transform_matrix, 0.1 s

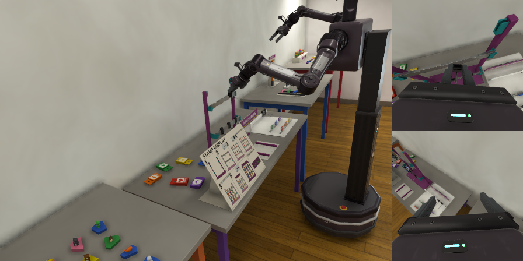R 628 -222 582, 51 54 -66, 75 -66 4, 110. L 565 493 366, 73 -3 -69, -17 -98 -14, 23. Base. Camera -366 1824 800, 64 -66 -39, -75 -65 -11
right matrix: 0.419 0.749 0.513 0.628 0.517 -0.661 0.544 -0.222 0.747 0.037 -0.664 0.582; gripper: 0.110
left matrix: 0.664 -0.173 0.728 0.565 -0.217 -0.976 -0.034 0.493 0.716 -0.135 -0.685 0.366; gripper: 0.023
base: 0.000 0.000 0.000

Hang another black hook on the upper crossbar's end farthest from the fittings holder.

left matrix: 0.704 -0.101 0.703 0.563 -0.157 -0.988 0.016 0.544 0.693 -0.121 -0.711 0.381; gripper: 0.000
